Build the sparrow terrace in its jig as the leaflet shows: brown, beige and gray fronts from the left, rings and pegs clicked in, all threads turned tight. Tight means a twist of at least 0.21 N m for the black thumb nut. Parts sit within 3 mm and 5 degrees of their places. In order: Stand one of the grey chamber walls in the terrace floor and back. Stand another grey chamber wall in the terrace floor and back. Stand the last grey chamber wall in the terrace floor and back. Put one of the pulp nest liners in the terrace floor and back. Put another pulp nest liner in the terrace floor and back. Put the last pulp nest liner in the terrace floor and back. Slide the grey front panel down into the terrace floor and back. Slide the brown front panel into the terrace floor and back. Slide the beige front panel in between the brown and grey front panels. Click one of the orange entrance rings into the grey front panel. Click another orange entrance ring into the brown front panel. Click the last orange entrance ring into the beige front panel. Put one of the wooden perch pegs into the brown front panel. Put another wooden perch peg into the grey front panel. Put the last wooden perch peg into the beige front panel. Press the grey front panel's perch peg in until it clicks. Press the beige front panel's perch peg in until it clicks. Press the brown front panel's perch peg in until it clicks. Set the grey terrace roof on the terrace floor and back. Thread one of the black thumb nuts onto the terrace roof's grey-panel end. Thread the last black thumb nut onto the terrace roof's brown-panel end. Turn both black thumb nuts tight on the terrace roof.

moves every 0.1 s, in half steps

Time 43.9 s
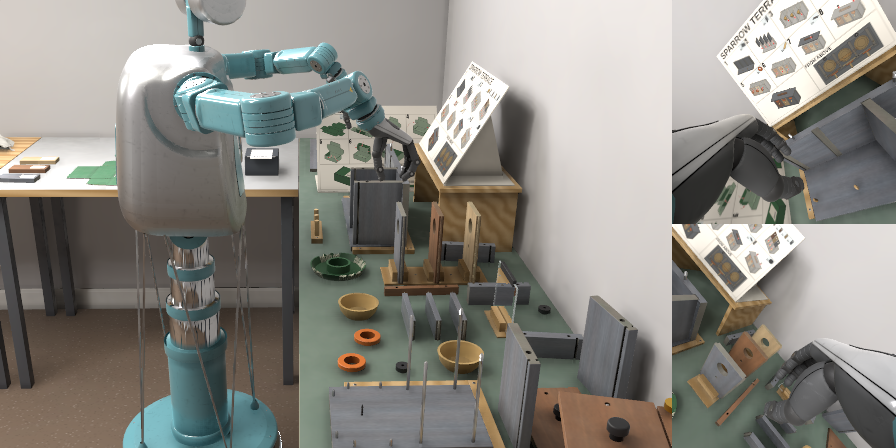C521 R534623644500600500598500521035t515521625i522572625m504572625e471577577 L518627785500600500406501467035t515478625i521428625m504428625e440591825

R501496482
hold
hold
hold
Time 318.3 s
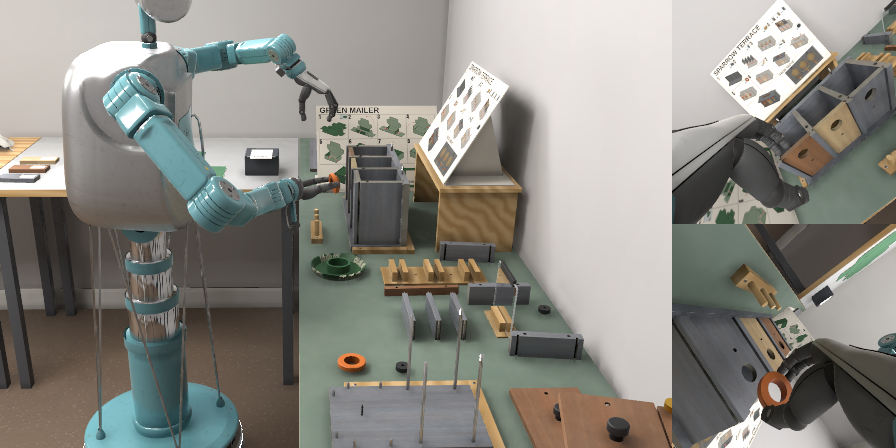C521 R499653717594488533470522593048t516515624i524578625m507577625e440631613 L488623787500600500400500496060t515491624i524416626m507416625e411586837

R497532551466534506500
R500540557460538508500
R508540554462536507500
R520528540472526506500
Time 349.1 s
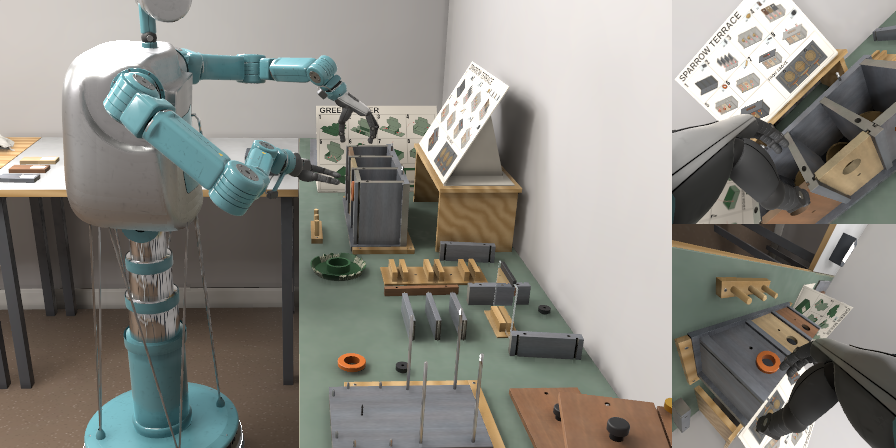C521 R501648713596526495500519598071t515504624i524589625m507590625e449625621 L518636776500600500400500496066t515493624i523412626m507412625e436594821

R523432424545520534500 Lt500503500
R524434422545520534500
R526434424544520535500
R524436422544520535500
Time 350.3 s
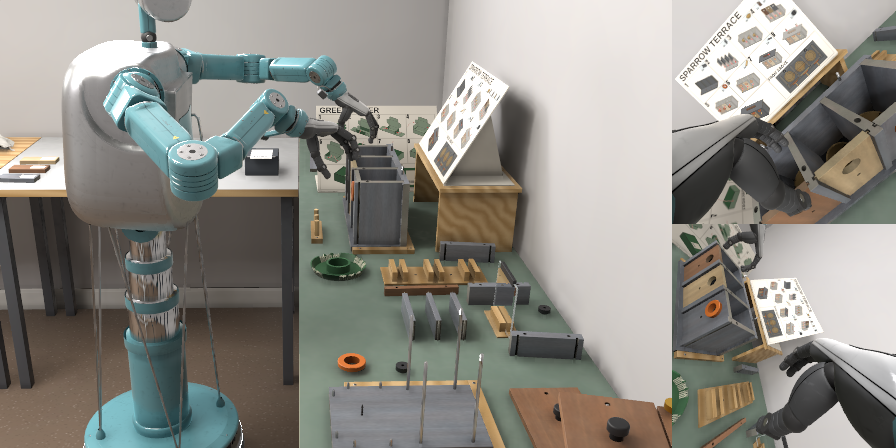C521 R503623661545589492573469560071t515504624i524589625m507590625e433605587 L517636776500600500400500496070t515496624i523411626m507411625e436594821

R479498422517546534500
R479498422517546534500e476468473
R480498421517546534500e476468476
R480498421516546533500
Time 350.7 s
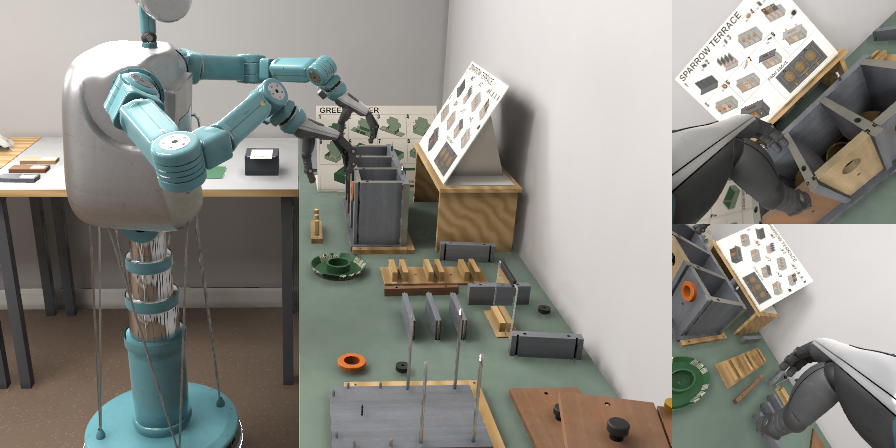C521 R498623644519598494594484529071t515504624i524589625m507590625e428599582 L517636776500600500400500496070t515496624i523411626m507411625e436594821

R480500424516544533500
R483500438513536527500
R489500455510526518500
R493498476504514510500
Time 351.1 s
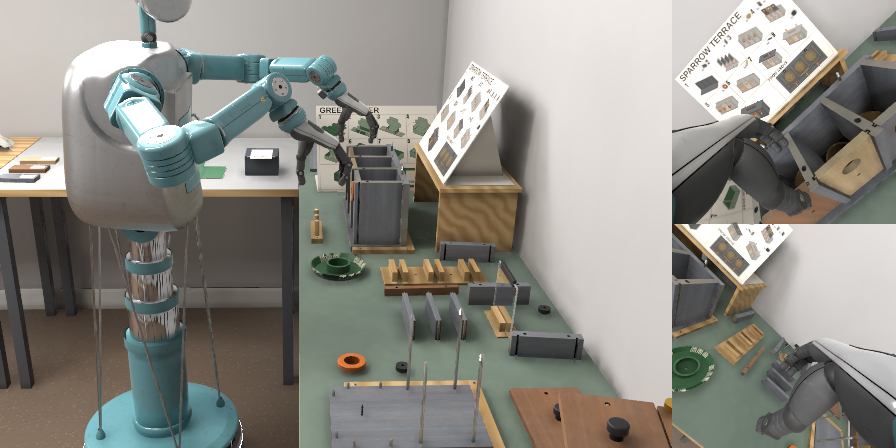C521 R494623633502600500600498506071t515504624i524589625m507590625e423595578 L517636776500600500400500496070t515496624i523411626m507411625e436594821

R497500492
hold
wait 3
L500498500
hold
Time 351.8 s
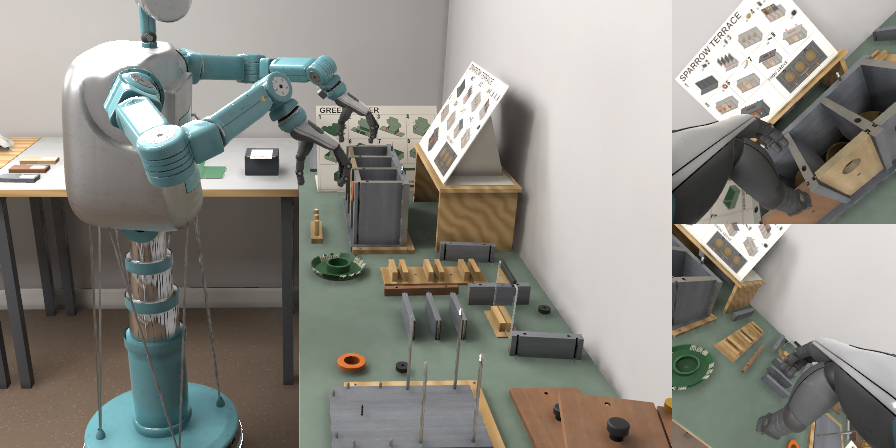C521 R494623632500600500600500504071t515504624i524589625m507590625e423595578 L517636776500600500400500496070t515496624i523411626m507411625e436594821

hold
hold
B500498499
B501491496
B501481492
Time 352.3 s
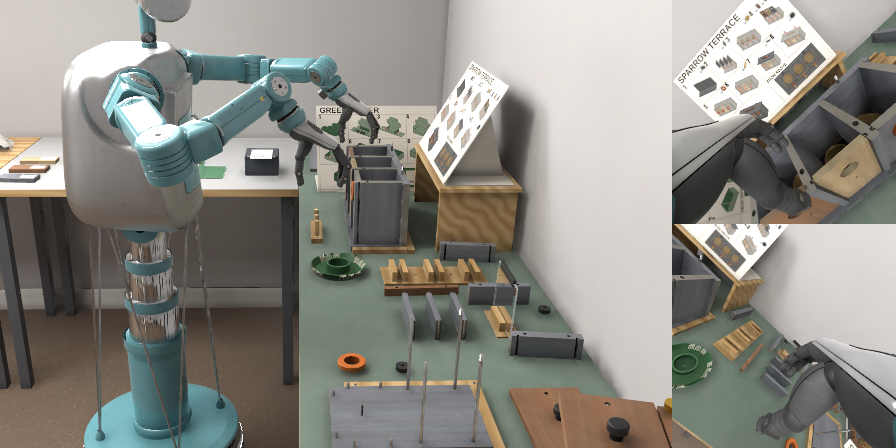C521 R493623630500600499600500503071t515504624i524589625m507590625e423595576 L518636774500600500400500497070t515496624i523411626m507411625e436594819

B502471488
B503463484
B503455481
B503448478
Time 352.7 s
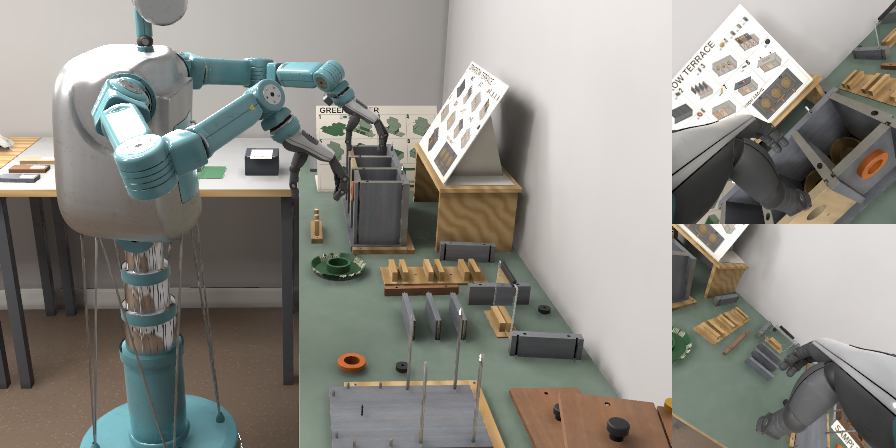C521 R491623606500600500600500498071t515504624i524589625m507590625e418595559 L523636748500600500400500502070t515496624i523411626m507411625e443594801

B503442475
B503438473
B503435472
B503433472
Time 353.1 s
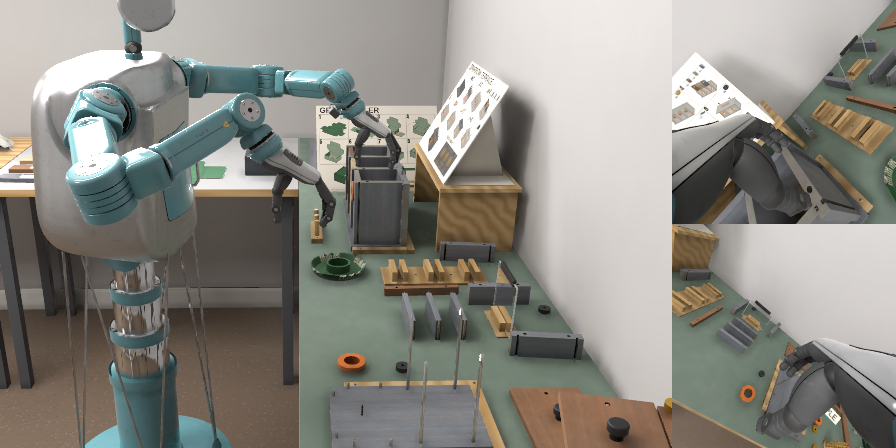C521 R484623568500600500599500490071t515504624i524589625m507590625e408595529 L529636707500600500401500510070t515496624i523411626m507411625e453594768

B503433472
B504435472
B504438473
B503442475
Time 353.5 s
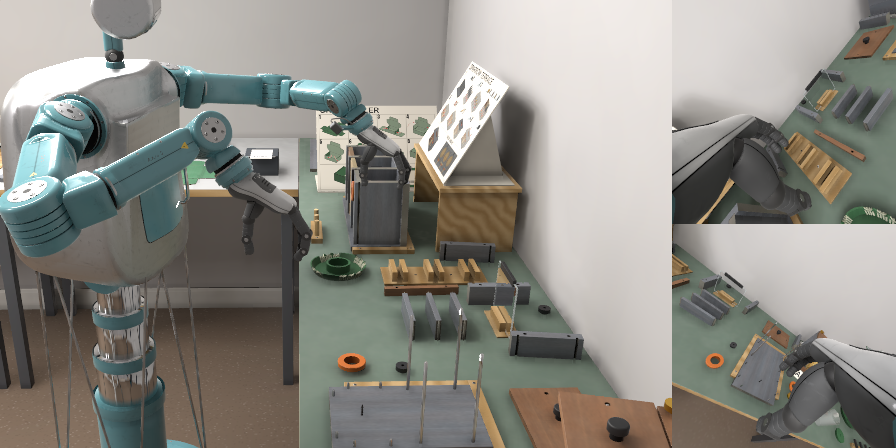C521 R476623535500600500598500482071t515504624i524589625m507590625e395595497 L530636670500600500402500518070t515496624i523411626m507411625e460594732

B502448478
B502454481
B503462484
B502471487
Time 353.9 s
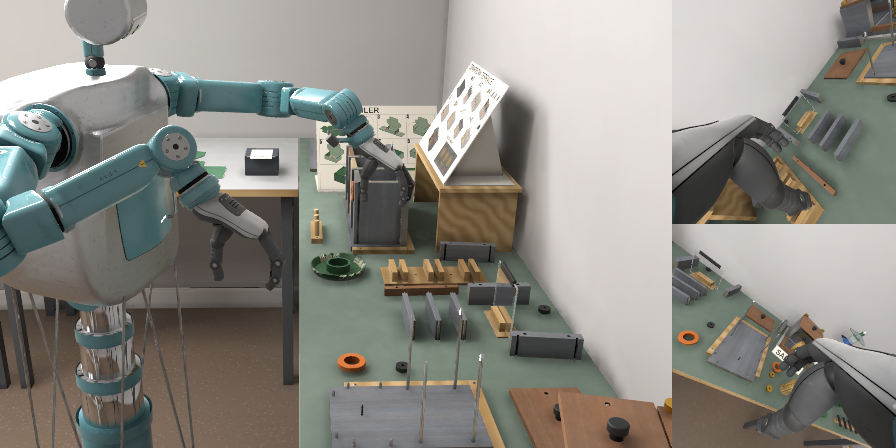C521 R466623506500600500597500476071t515504624i524589625m507590625e384595476 L529636637500600500403500524070t515496624i523411626m507411625e463594706

B501480491
B501489495
hold
hold
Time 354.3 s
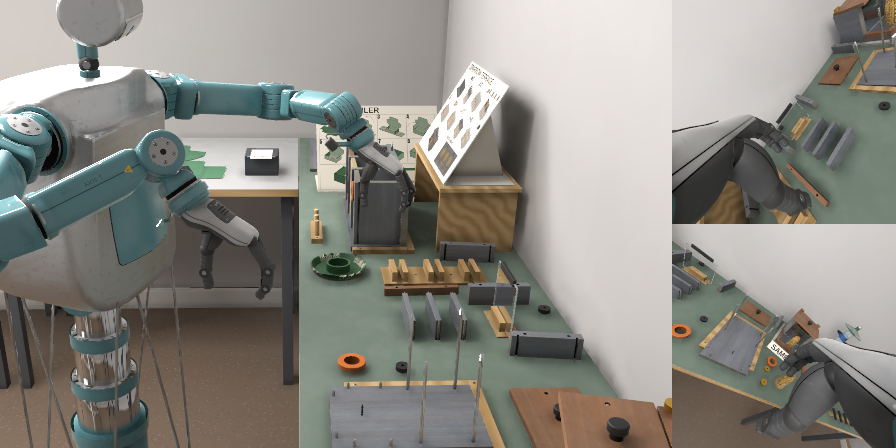C521 R464623501500600500597500475071t515504624i524589625m507590625e380595470 L529636631500600500403500526070t515496624i523411626m507411625e464594698

hold
hold
hold
hold
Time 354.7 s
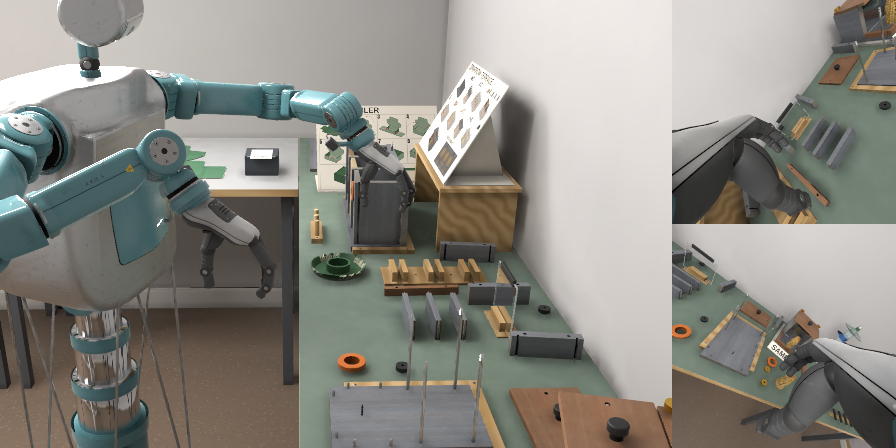C521 R464623501500600500597500475071t515504624i524589625m507590625e380595470 L529636632500600500403500526070t515496624i523411626m507411625e464594698

hold
L494514477500502500500
L486528452500504500500
L480542429500506500500
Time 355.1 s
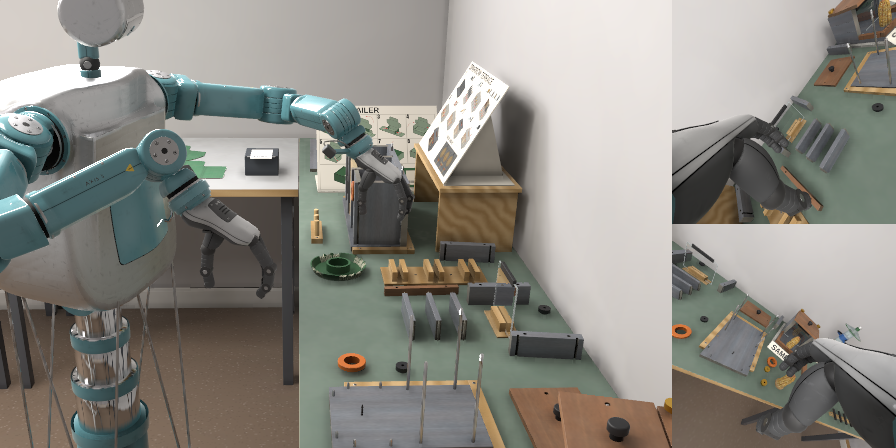C521 R464623501500600500597500475071t515504624i524589625m507590625e380595470 L527640625500600500404500527070t515496624i523411626m507411625e465595696

L477548418500508500500
L475554412500510500500
L475554409500510500500
L473554408500508500500e516526434
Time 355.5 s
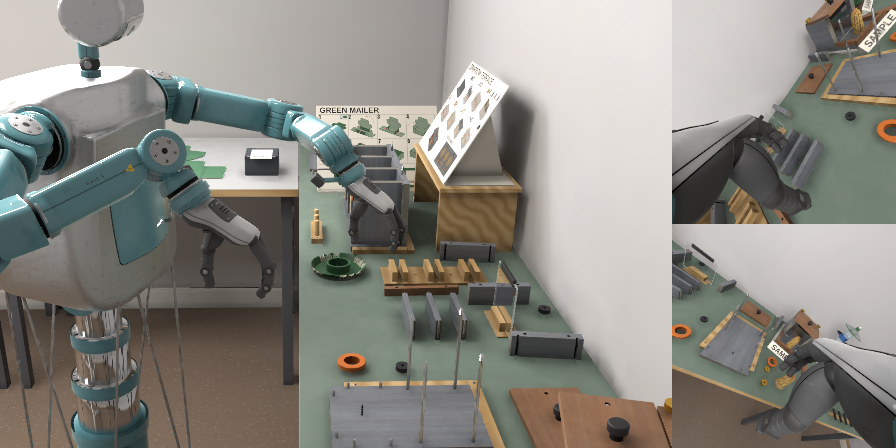C521 R464623501500600500597500475071t515504624i524589625m507590625e380595470 L522651607499600500406499534070t515496624i523411626m507411625e469602684

L475554409500508500500e511524432
L475554409499508499500e507528431
L475554409499508499500
L475554409500508500500
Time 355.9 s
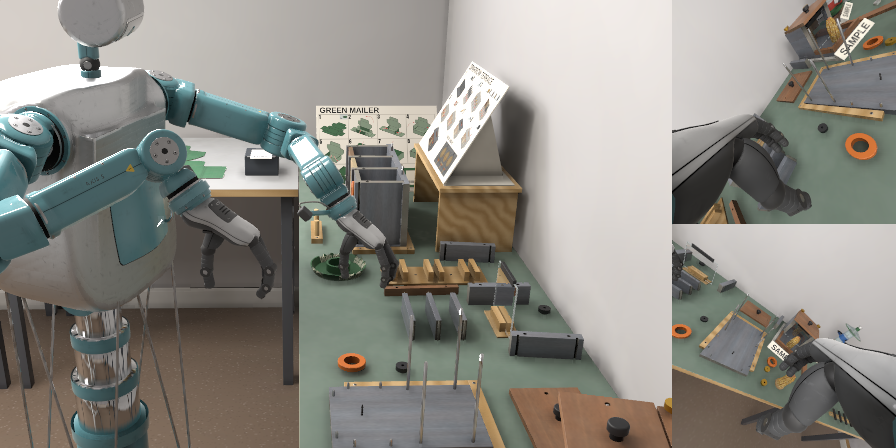C521 R464623501500600500597500475071t515504624i524589625m507590625e381595470 L517663587500600500408500539070t515496624i523411626m507411625e471608669

L475552409500510500500
L475552412499510499500
L476550419499508499500
L480540432499506499500e486514435
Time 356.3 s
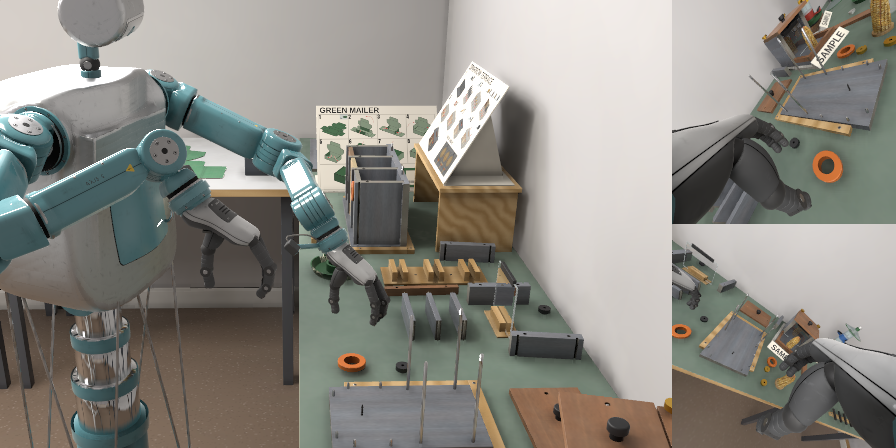C521 R464623501500600500597500475071t515504624i524589625m507590625e381595470 L512673570499600500411499545070t515496624i523411626m507411625e469614652

L486530449500504500500
L493514473
hold
L500500500
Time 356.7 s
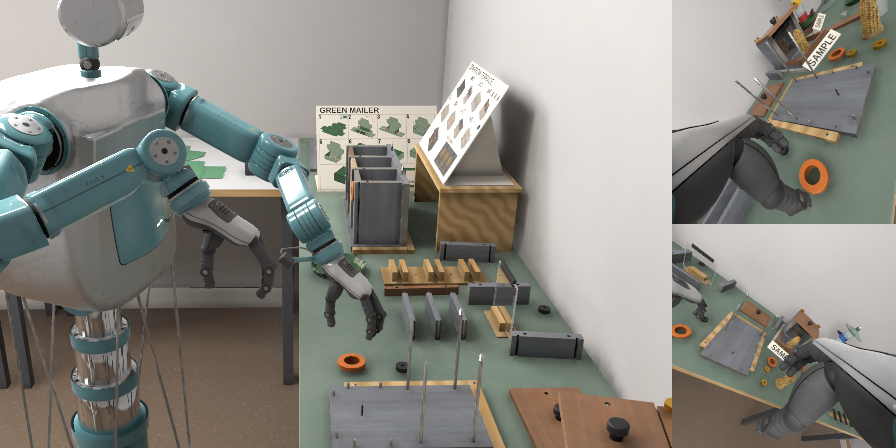C521 R464623501500600500597500475071t515504624i524589625m507590625e380595470 L510676565499600500411499546070t515496624i523411626m507411625e467615645

hold
hold
L503524497499502499500
L504548496
L503564497
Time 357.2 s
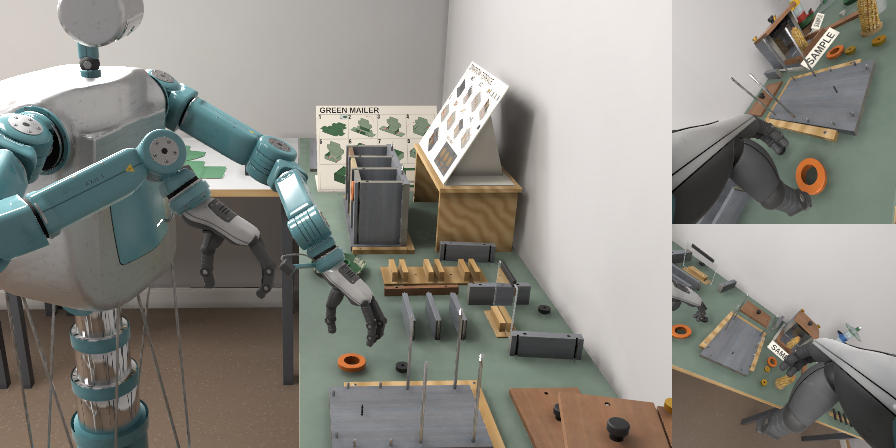C521 R464623501500600500597500475071t515504624i524589625m507590625e380595470 L511679564500600500411500546070t515496624i523411626m507411625e465617644

L503564497
L500556500
L500542500
L501524501
